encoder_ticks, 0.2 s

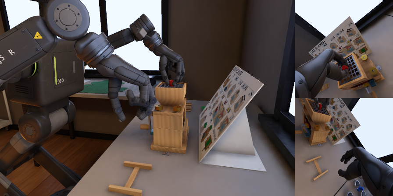R joints 71 65 -39 105 85 -83 1, 495 -317 223, 0 0 -100, 84 54 0, 27, tips 15 26 125, 24 68 126, 6 68 125, -10 40 66, -21 39 60. L joints 118 17 -98 95 73 -81 83, 540 1 235, 2 0 -100, -100 -5 -2, 9, tips 14 -33 124, 24 -56 125, 6 -58 125, -10 -43 56, -22 -42 51. Torso joints 224. Base. Camera 640 -703 377, -26 93 -28, 97 26 -2
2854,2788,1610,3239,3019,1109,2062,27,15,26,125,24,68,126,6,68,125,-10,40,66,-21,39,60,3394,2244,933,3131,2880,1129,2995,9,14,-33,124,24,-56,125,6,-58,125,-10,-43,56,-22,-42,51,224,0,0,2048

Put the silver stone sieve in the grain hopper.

2854,2788,1610,3239,3019,1109,2062,27,15,26,125,24,68,126,6,68,125,-10,40,66,-21,39,60,3383,2246,927,3140,2865,1135,3007,0,17,-50,118,22,-47,121,6,-50,121,-11,-42,56,-22,-42,51,224,0,0,2048
